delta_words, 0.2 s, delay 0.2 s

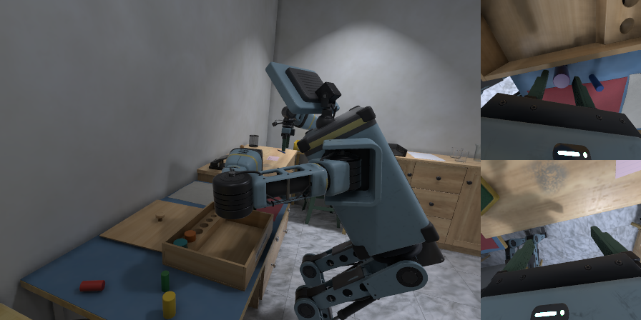R 286 272 1412, 0 100 0, 34 0 94, 110. L 53 416 846, 0 100 0, -70 0 71, 47. Base. Camera 462, 1 25 97, 100 -5 0

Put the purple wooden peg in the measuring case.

L down 1 ccw 1 close 23 B500500500
